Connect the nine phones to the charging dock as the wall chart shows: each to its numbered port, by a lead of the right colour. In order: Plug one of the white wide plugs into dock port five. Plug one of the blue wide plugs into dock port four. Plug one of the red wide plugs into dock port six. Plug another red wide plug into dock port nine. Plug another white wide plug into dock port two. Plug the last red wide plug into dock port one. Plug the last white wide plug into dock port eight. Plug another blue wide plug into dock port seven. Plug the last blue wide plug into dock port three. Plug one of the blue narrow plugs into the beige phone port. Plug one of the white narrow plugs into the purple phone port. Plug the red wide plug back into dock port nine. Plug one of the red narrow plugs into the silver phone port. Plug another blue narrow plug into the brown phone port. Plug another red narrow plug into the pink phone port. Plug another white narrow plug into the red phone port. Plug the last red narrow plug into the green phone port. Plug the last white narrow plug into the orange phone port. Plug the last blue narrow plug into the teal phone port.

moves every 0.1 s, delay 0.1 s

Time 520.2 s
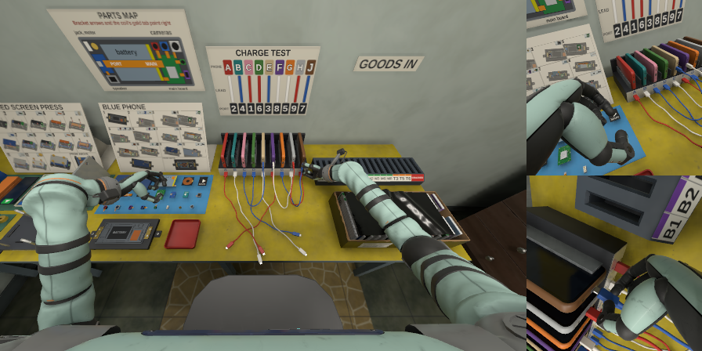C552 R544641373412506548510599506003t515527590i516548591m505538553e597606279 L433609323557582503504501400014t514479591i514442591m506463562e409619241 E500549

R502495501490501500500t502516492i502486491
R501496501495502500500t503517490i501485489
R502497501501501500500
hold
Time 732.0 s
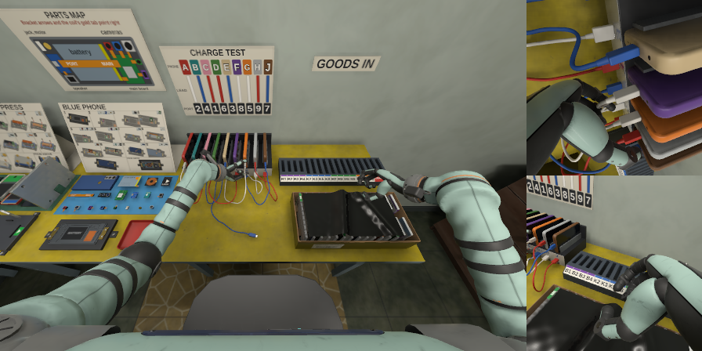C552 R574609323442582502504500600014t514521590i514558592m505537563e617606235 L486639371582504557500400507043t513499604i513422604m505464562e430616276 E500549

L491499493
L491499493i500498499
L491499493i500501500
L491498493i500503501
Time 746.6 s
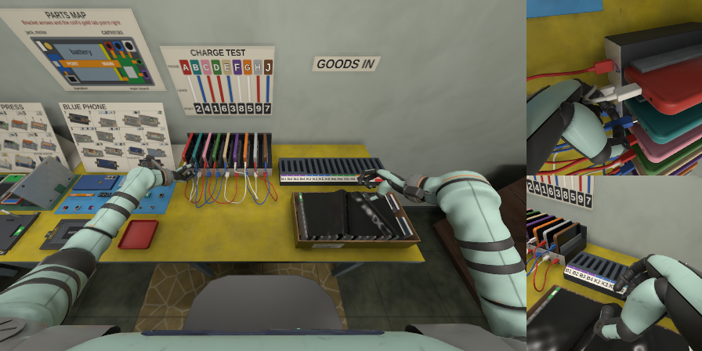C552 R574608323442582502504500600014t514521590i514558592m505537563e617606236 L435641373576497565502400494002t514472591i516452593m505462553e401605270 E500549

L498497501489508501500t503486493i502514491
L497495501489508500500t503485492i502515490
L497494502491507500500t503483490i501517488
Lt503481489i503518487
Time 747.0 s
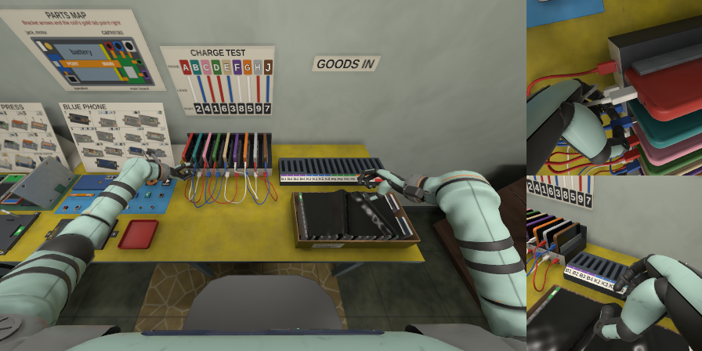C552 R574609323442582502504500600014t514521590i514558592m505537563e617606236 L434641373582506557502400508003t513472591i515452593m505462553e400600276 E500549

L500497500501500500500t504481488i505519486
L500497500i504519486
L500497500501499500500t504482489i504518487
hold
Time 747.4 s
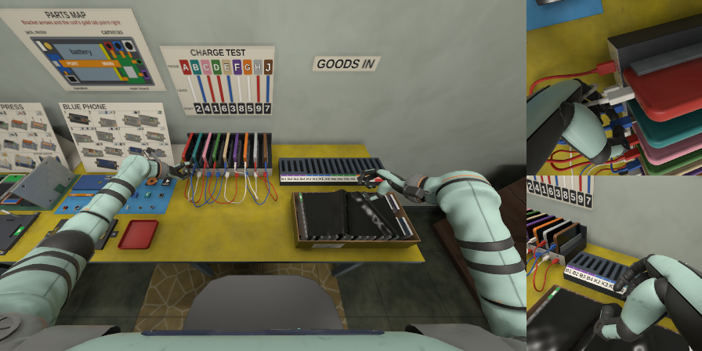C552 R574608323442582502504500600014t514521590i514558592m505537563e618606236 L434640373582507556502400509003t514472591i515452593m505462553e400599277 E500549

Lt503480488i504519486
Lt504478486i505521484
Lt505474481i506525478
Lt505473480i506525477
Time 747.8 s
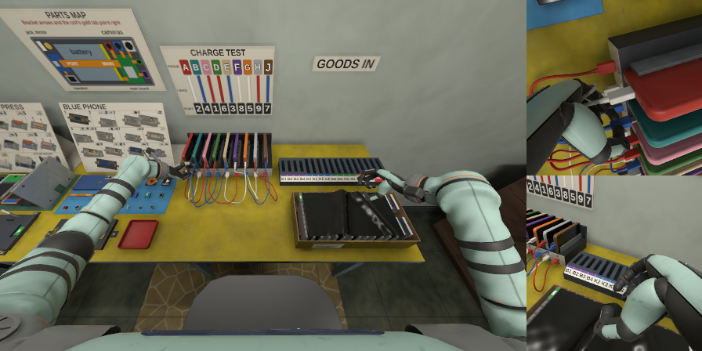C552 R574608323442582502504500600014t514521590i514558592m505537563e618606236 L434640373582507556502400509002t514472591i515452593m505462553e400599277 E500549

L500498502499500500500
L500498503496500500500
L501497504495500500500
L501497505495500500500
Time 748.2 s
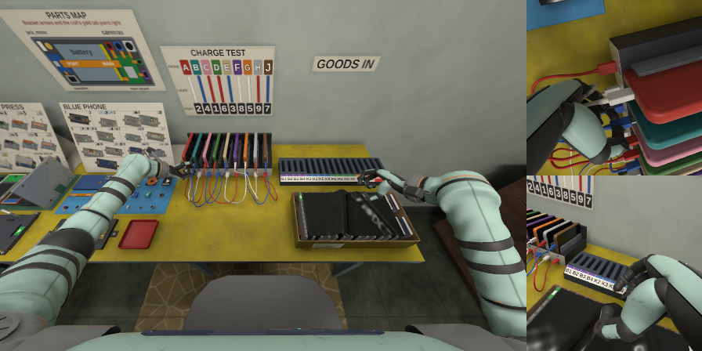C552 R574608323443582502504500600014t514521590i514558592m505537563e618606236 L434640374582509556502401512002t513471591i515451593m505462553e400598279 E500549

L500498505
hold
hold
hold
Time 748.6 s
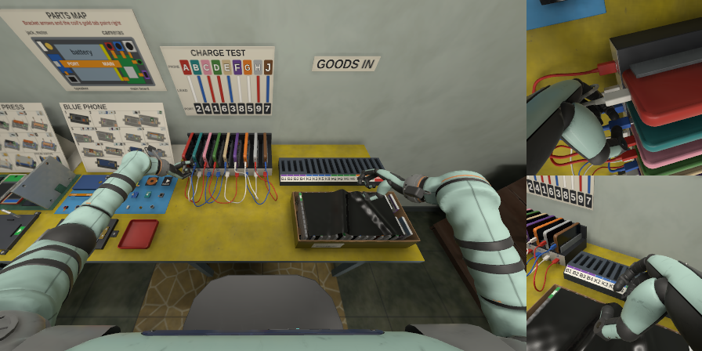C552 R574608324442582502504500600014t514521590i514558592m505537563e617606236 L434640375582511556502401516002t511471591i516451593m505462553e401597281 E500549

L501498502i507526476
hold
L500498501t508475482i506524479
L500498499t505486491i503514489m500501504
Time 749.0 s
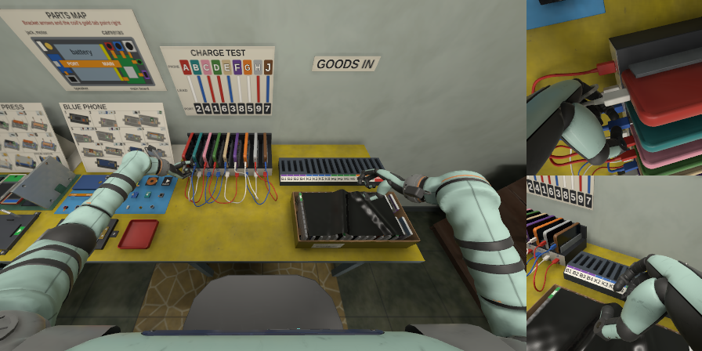C552 R574608324442582502504500600014t514521590i514558592m505537563e618606236 L434640375582511556502401516002t511471591i515451593m505462553e401597281 E500549

L500499499t504500499i500499497m500502507
L500499499t503506501i499493498m500500505
Lt504506501i499492499m500500505
Lt503506501i499493500m500500504
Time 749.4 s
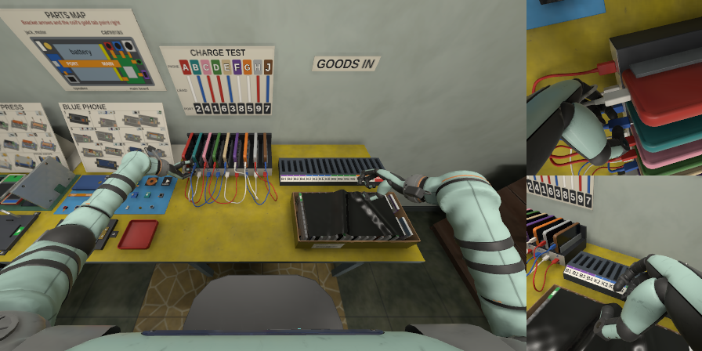C552 R574608323442582502504500600014t514521590i514558592m505537563e617606236 L434640374582511556502401516008t514475591i515446591m505463559e400597280 E500549

L501498494504500499500t501502499i499495500
L503498486509499498500m500500502
L502498484510499498500i499500500
L501498490t499499500i500502500
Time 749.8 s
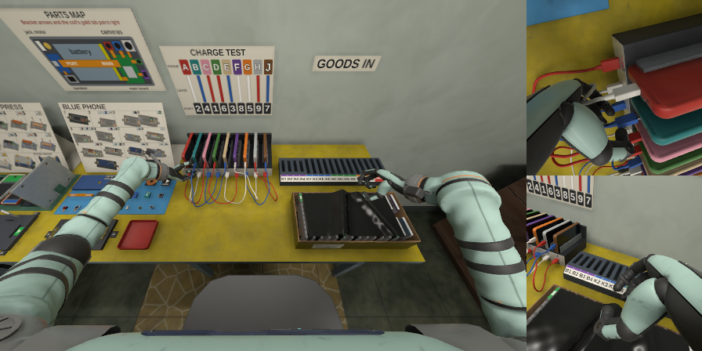C552 R574608323442582502504500600014t514521590i514558592m505537563e617606235 L435640371582505557500400508012t515477590i514442591m505464562e399599275 E500549

Li500503500
hold
hold
hold
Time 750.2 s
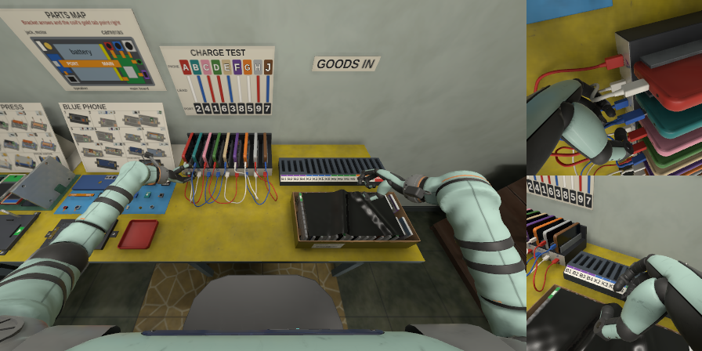C552 R574608323442582502504500600014t514521590i514558592m505537563e617606236 L435640370582503557500400505010t514476591i514444591m505464562e398601272 E500549

hold
L500498498
hold
hold
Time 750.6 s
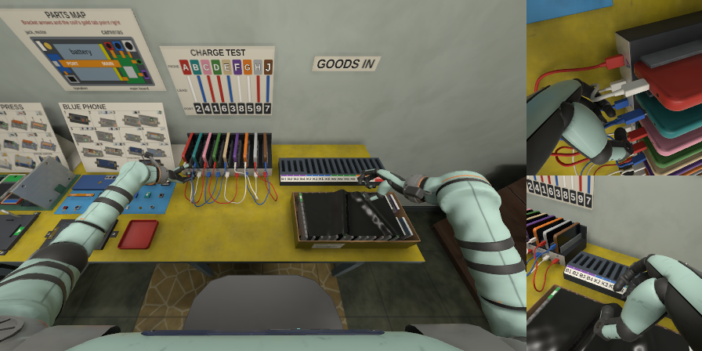C552 R574608323442582502504500600014t514521590i514558592m505537563e618606236 L435640369582503557500400505010t514476591i514444591m505464562e398601272 E500549

hold
Lt500497500i500505500
hold
Lt500497500
Lt500497500i500505500
hold
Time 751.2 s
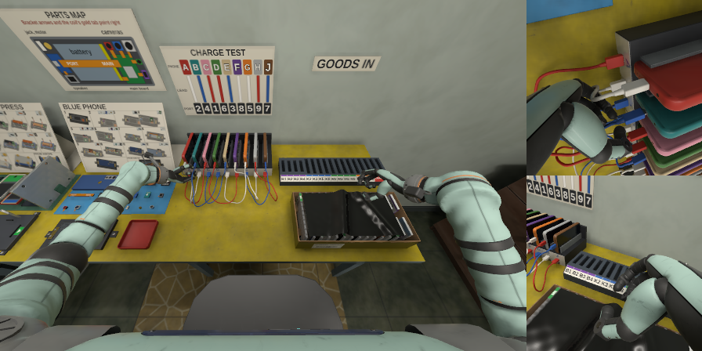C552 R574608323442582502504500600014t514521590i514558592m505537563e618606236 L435640369582503557500400505005t514474591i515449592m505464562e398601272 E500549

Lt500498500i500503500
Lt500498500
Lt500497500
Lt500499499i500503499
Lt501494496i502508496m500500498
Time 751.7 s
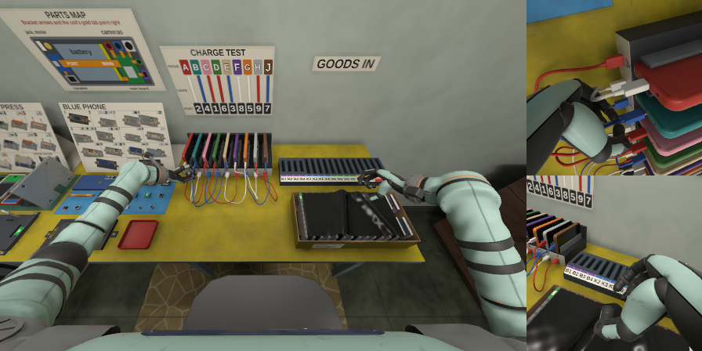C552 R574608323442582502504500600014t514521590i514558592m505537563e618606236 L435640369582503557500400505000t514471591i515452592m505464562e398601272 E500549

Lt500499499i500501499m499500500
Lt500499501i500498501m500500501
Lm500500501
Li499498501
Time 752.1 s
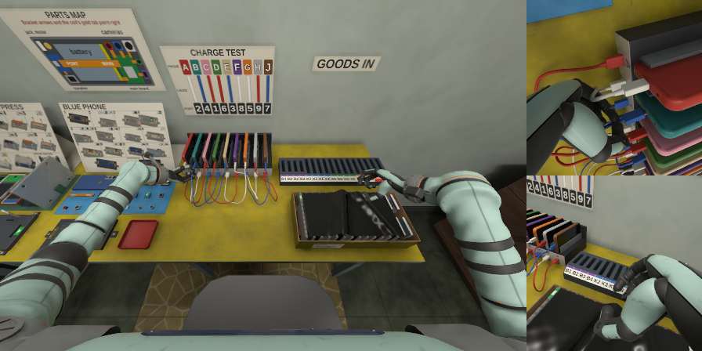C552 R574608323442582502504500600014t514521590i514558592m505537563e617606236 L435640369582503557500400505000t515469590i516454591m505464562e398601272 E500549

hold
L499498499499500500500
L499497499i500501500
L500496499498500500500i500501500
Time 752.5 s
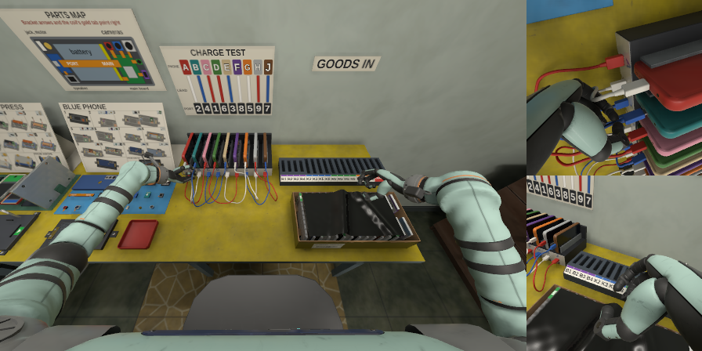C552 R574608323442582502504500600014t514521590i514558592m505537563e618606236 L435639369582503557500400506000t515468591i515452592m505464562e398601272 E500549

L500497500
L500498501
L500498502
L500498503
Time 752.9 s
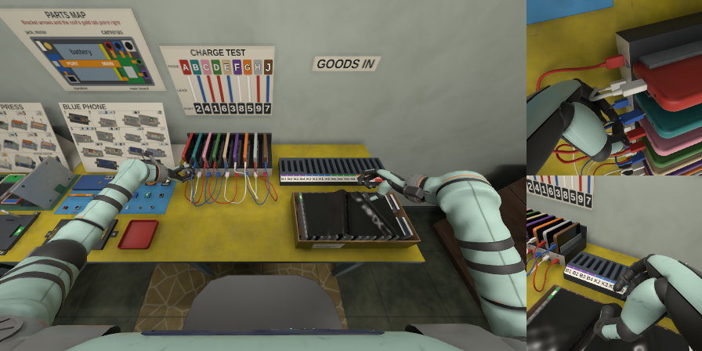C552 R574608323442582502504500600014t514521590i514558592m505537563e618606236 L435639370582504557500400507000t515469591i515453592m505464562e398600273 E500549

L500499503
L500498504
L501498505t501500500
L501498506
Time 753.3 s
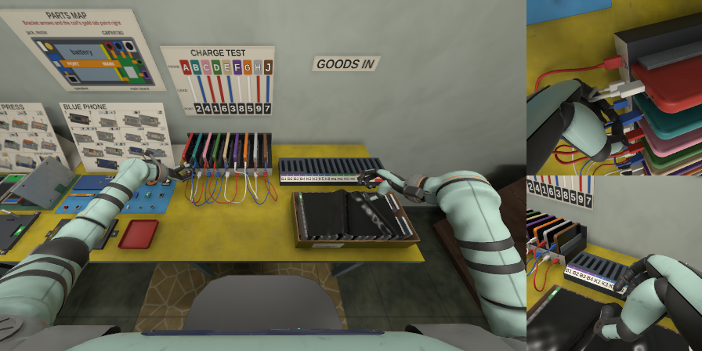C552 R574608324442582502504500600014t514521590i514558592m505537563e617606237 L435639371582504557500400508000t514468591i515452592m505464562e399600275 E500549

L500498507
L500498508
L500498508
Lt502501500
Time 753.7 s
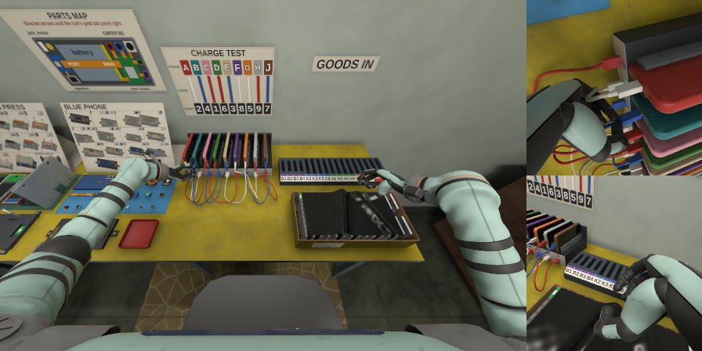C552 R574608324442582502504500600014t514521590i514558592m505537563e617606237 L435639372582504557500400508000t514468590i515452591m505464562e399600276 E500549

hold
hold
hold
L501498503t503505501i500497501
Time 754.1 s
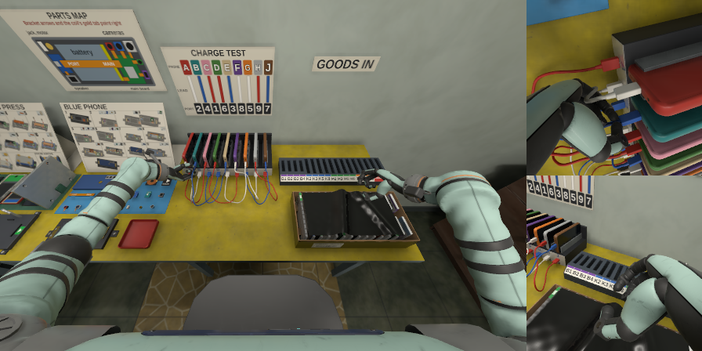C552 R574608324442582502504500600014t514521590i514558592m505537563e618606237 L435639372582504557500400508000t514468590i515452591m505464562e399600276 E500549

L500498500t503512501i499490500
L500498500t502519501i498482500
L500499499t500522501i497476498
L497498496t497516503i497472501
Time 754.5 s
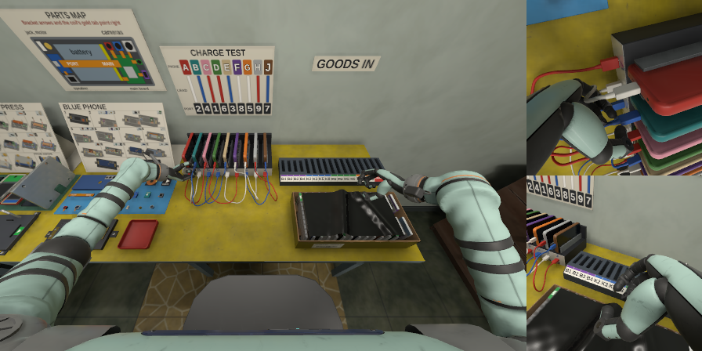C552 R574609323442582502504500600014t514521590i514558592m505537563e617606236 L435639372582504558500400508012t516478591i515444592m505464562e399600275 E500549

L493497493t497514509i499469506
L491498492t500511512i501474508
L491498493500500500500t499508509i502486506
L491499493i502501505
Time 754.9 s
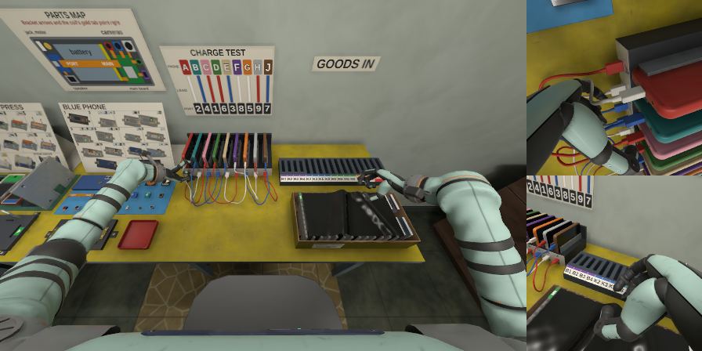C552 R574608323442582502504500600014t514521590i514558592m505537563e617606236 L432639370582504558500400507050t514498599i512407598m505464562e397600273 E500549

L491499493i501512505
L492498493i499515504
L492497493t500501500i499512502
L491498493
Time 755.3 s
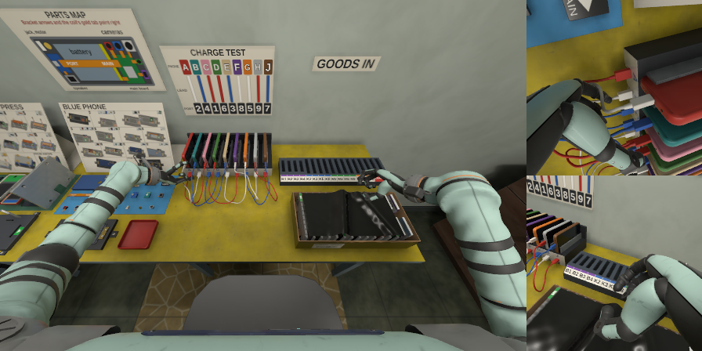C552 R574608323442582502504500600014t514521590i514558592m505537563e618606235 L428639367582504558500400508049t513501603i513415604m505464562e394599269 E500549

L491498493i500503500
L492498493i500502500
L492498492
L495497486
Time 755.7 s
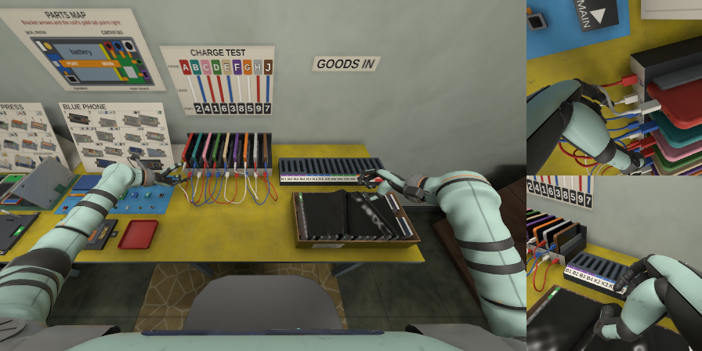C552 R574608323442582502504500600014t514521590i514558592m505537563e617606236 L425639364582504558500400508048t513502603i513420604m505464562e393599267 E500549

L498495479
L499493470i500499500
L500490464
L501483462i500499500
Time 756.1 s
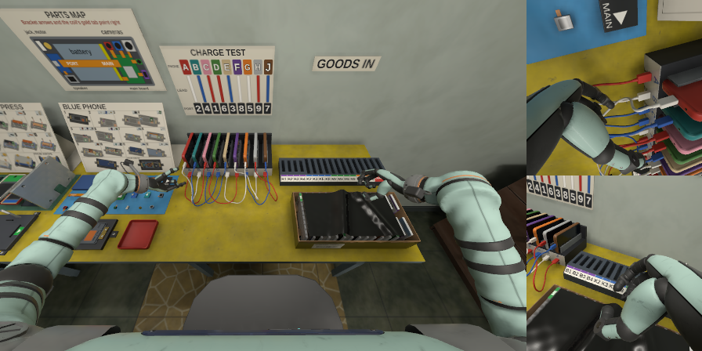C552 R574608323442582502504500600014t514521590i514558592m505537563e618606235 L423637354581505558500400508048t513502603i513421604m505464562e386597254 E500549

L501475464i500499500e483487466
L501470472
L501469479
L500472484
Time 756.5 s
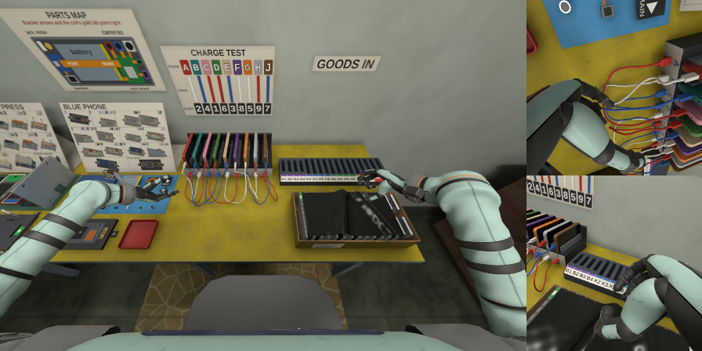C552 R574608324442582502504500600014t514521590i514558592m505537563e618606236 L424626340581505558500400508048t513502603i513420604m505464562e379590243 E500549

L500477488
L500486493
hold
hold
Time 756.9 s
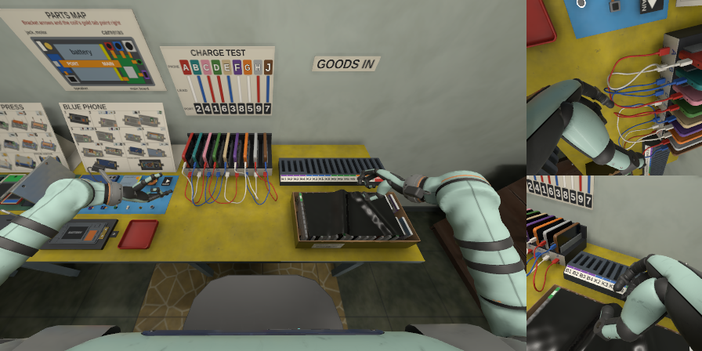C552 R574609323442582502504500600014t514521590i514558592m505537563e618606236 L423619336581505558500400508048t513502603i513420604m505464562e376586240 E500549

hold
hold
L501498499 B500499500
B500492500
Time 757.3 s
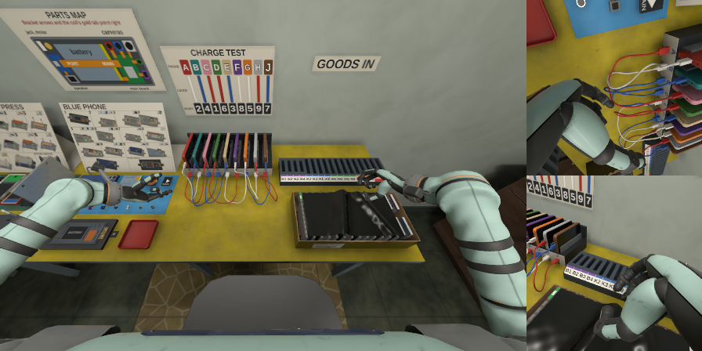C552 R574608323443582502504500600014t514521590i514558592m505537563e618606236 L423619336582504558500400508048t513502603i513420604m505464562e376586240 E500549

B500478500
B499464500
B499453499
B499445499
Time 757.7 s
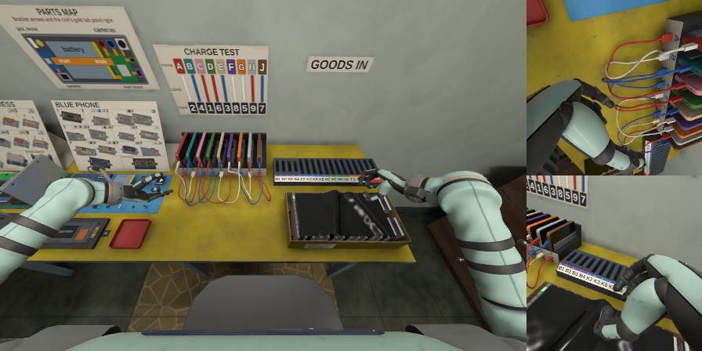C552 R576608323443582502504500600014t514521590i514558592m505537563e618606235 L425619336582504557499400508048t513502603i513420604m505464562e377586240 E500549

B499443500
B499445500
B499453500
B500464500
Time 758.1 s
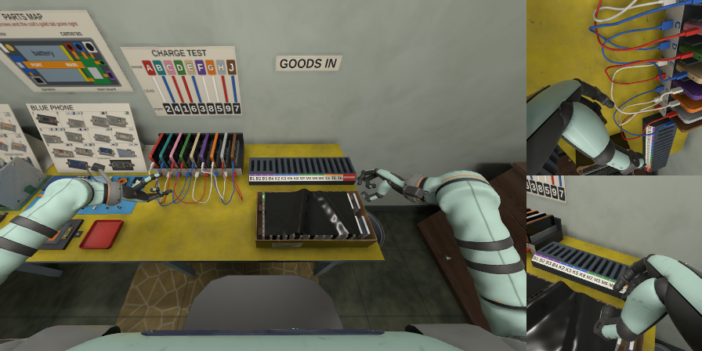C552 R574609323442582502504500600014t514521590i514558592m505537563e613606236 L423618336582505558500400508048t513502603i513420604m505464562e372586240 E500549

B500478500
hold
hold
L497502504500500508500t500499500i500501499 B500500500
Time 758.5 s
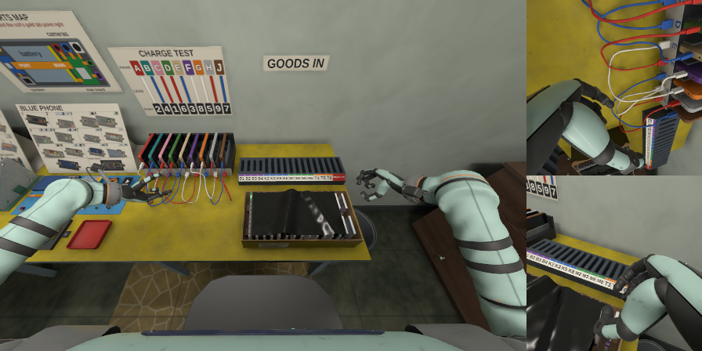C552 R573609323442582502504500600014t514521590i514558592m505537563e616606236 L422619336582505558500400508048t513502603i513420604m505464562e374586239 E500549

L502502510501500516500t500496496i500505494
L508500513501500519500t500495494
L509501513500500520500i500504494
L505502513500500520500t500496494i500504494
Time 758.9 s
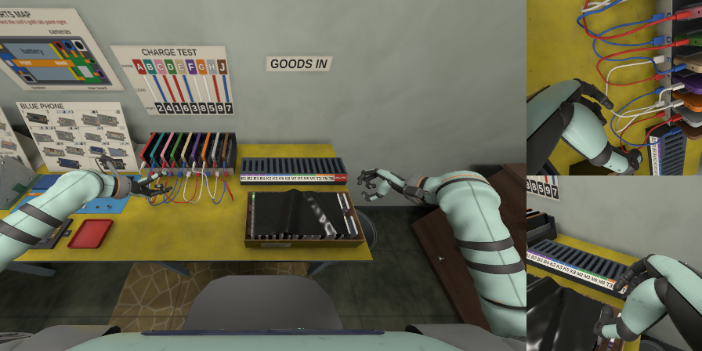C552 R574609323442582502504500600014t514521590i514558592m505537563e617606236 L425621342578525557526404507041t513497599i513425598m505464562e375581248 E500549

L503502512500500518500t500495494i500504494
L501501509501500515500t500495494i500504495e504501517
L501501506501500511500t500495496i500504497
L507499506501501509500t500495497i500504498e512521510
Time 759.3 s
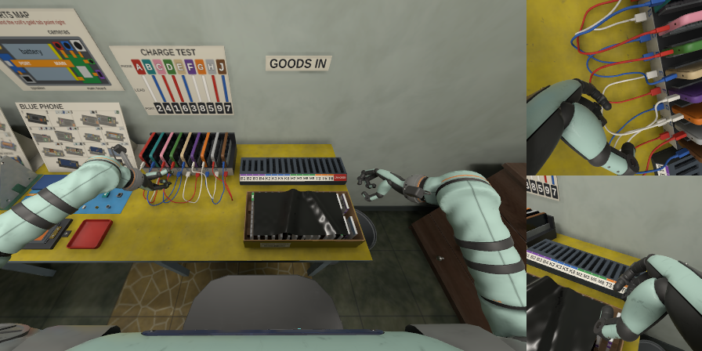C552 R574608323443582502504500600014t514521590i514558592m505537563e618606236 L426623346570542558547412506032t513492592i513431592m505464562e376580255 E500549

L507499507501501510500t500495498i500504499e539566505
L501502508500499514500i501505500e560583506
L499505509499498517500t500495500i500505501e559560513
L503505511500499519500i500505500e545533518
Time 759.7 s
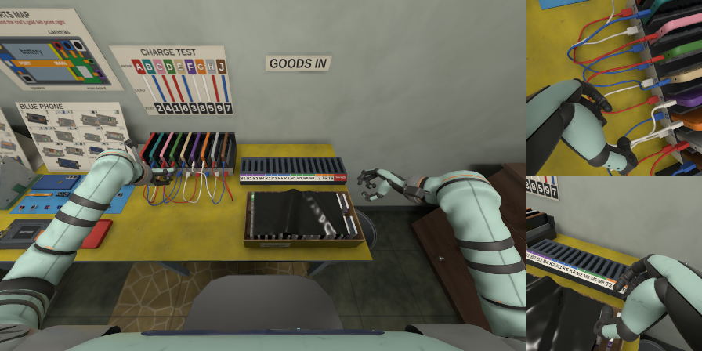C552 R574608323443582502504500600014t514521590i514558592m505537563e618606236 L427624350563553557561421505025t513487590i513435591m505464562e390601257 E500549

L505504512500500519500i500505500e531517518
L505505512500500519500t501498500i501505500e525510517
L504505512501500520500i501505500e526510515
L504505511501500520500t501498500i501505500e529510513
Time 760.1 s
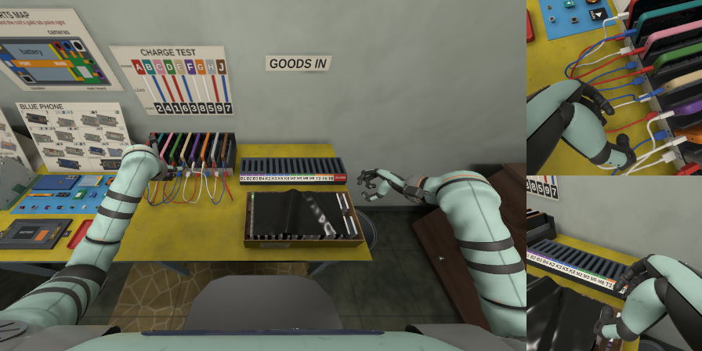C552 R574608323443582502504500600014t514521590i514558592m505537563e617606236 L428628356543570557583445505018t514483591i514442592m505464562e408612266 E500549

L505506511500499519500t500496500i500505500e529509512
L505506511500500519500t500496500i500505500e527507511
L504507511500500519500t500496500i500505500e525506509
L503508511500500520500t500496500i500505500e523504508
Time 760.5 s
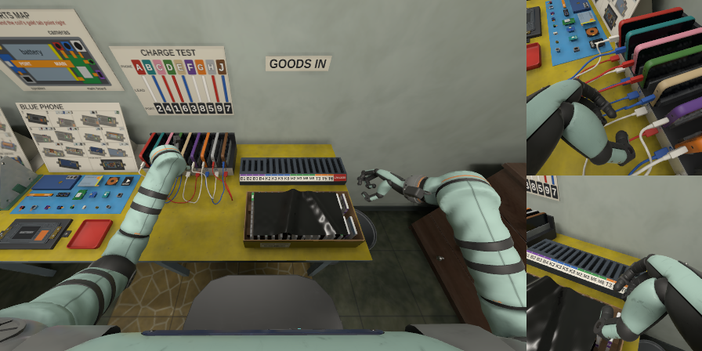C552 R574609323442582502504500600014t514521590i514558592m505537563e617606236 L429631360524578557594467505012t514480591i515447592m505464562e417615270 E500549

L503508511500500519500t501496500i501505500e520503508
L503509511501500517500t501496500i501505500e516501508
L502511511501500515500t500496500i500505500e513500507
L501511510500500509500t500496500i501505500e512499506
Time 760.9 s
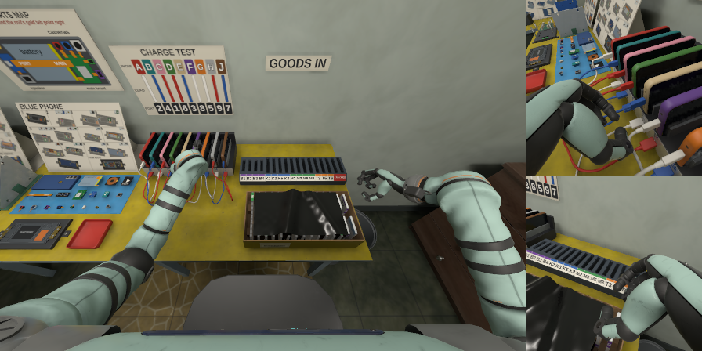C552 R574608323442582502504500600014t514521590i514558592m505537563e617606236 L430636367500582557600497505004t515475591i516453592m505464562e428616275 E500549

L500510509500500503500t500496499i501504499e510499505
L499506505t500496499e506500503
Lt500496500
Lt500496500
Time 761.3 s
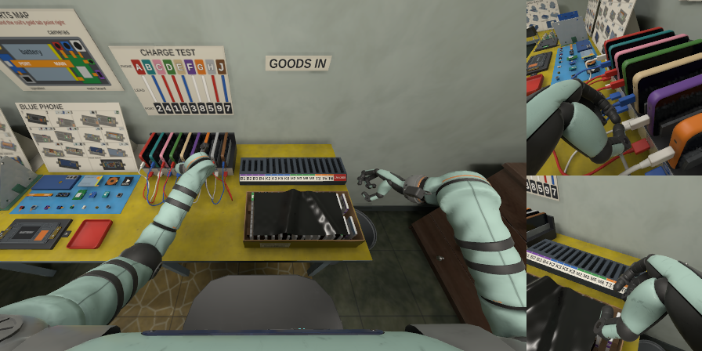C552 R574608323442582502504500600014t514521590i514558592m505537563e617606235 L430639369497582557600500505000t515471590i517457591m505464562e431616276 E500549

Lt500496500
Lt500495500
L500500501500499500500t500495500
L500502503500497500500t500498499i500502499e508499504
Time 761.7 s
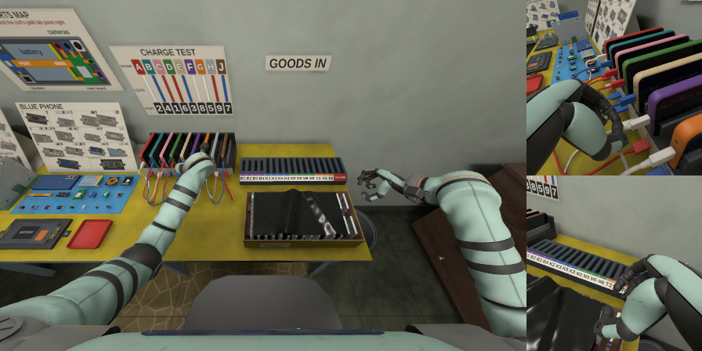C552 R574608323442582502504500600014t514521590i514558592m505537563e617606236 L430639369497582557600500506000t515466591i517457592m505464562e431616276 E500549

L500502504500497500500i500503498m500500498e510498505
L500501503500497500500t500499498m500500497
L500500503500497500500i500503499
L499499504t502490495i502510494m500500498
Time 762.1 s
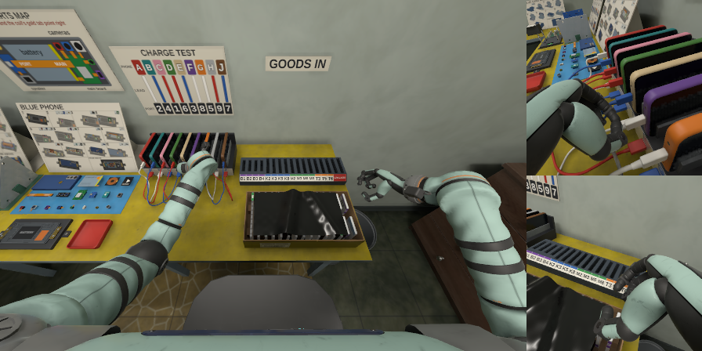C552 R574609323442582502504500600014t514521590i514558592m505537563e617607236 L430640371495582557599500510000t514466590i516457591m505463560e434616278 E500549

L499499504500499500500t504481487i504518486m500500498
L499500503t504482489i504516488m500500497
L499500502t505478483i505520482
Lt506476481i506521480m500500497
